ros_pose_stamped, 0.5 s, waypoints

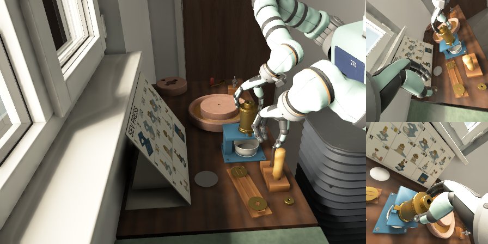R 452 46 188, 0 0 -100, 91 -42 0, 55, tips 11 6 105, 18 74 105, 3 73 106. L 467 332 251, 0 0 -100, -58 82 0, 25, tips 13 -20 104, 18 -58 105, 3 -58 105. Base. Camera 667 903 661, 0 -86 -52, -100 3 -5
right_pose: {position: {x: 0.4517, y: 0.0463, z: 0.1877}, orientation: {x: -0.842, y: -0.539, z: 0.000, w: 0.001}}
right_gripper: {position: 0.0551}
right_thumb: {thumb_x: 0.0111, thumb_y: 0.0055, thumb_z: 0.1045}
right_index: {index_x: 0.0180, index_y: 0.0736, index_z: 0.1053}
right_middle: {middle_x: 0.0028, middle_y: 0.0729, middle_z: 0.1055}
left_pose: {position: {x: 0.4668, y: 0.3318, z: 0.2514}, orientation: {x: 0.304, y: -0.953, z: 0.000, w: 0.001}}
left_gripper: {position: 0.0250}
left_thumb: {thumb_x: 0.0126, thumb_y: -0.0205, thumb_z: 0.1043}
left_index: {index_x: 0.0177, index_y: -0.0578, index_z: 0.1052}
left_middle: {middle_x: 0.0030, middle_y: -0.0583, middle_z: 0.1051}
base: {forward: 0.0000, left: 0.0000, turn_left: 0.000}

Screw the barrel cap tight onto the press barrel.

right_pose: {position: {x: 0.4518, y: 0.0465, z: 0.1879}, orientation: {x: -0.843, y: -0.538, z: 0.000, w: 0.000}}
right_gripper: {position: 0.0637}
right_thumb: {thumb_x: 0.0121, thumb_y: 0.0011, thumb_z: 0.1045}
right_index: {index_x: 0.0180, index_y: 0.0769, index_z: 0.1053}
right_middle: {middle_x: 0.0025, middle_y: 0.0761, middle_z: 0.1055}
left_pose: {position: {x: 0.4671, y: 0.3309, z: 0.2516}, orientation: {x: 0.304, y: -0.953, z: 0.000, w: 0.001}}
left_gripper: {position: 0.0251}
left_thumb: {thumb_x: 0.0129, thumb_y: -0.0210, thumb_z: 0.1040}
left_index: {index_x: 0.0185, index_y: -0.0583, index_z: 0.1052}
left_middle: {middle_x: 0.0030, middle_y: -0.0581, middle_z: 0.1050}
base: {forward: 0.0000, left: 0.0001, turn_left: 0.001}
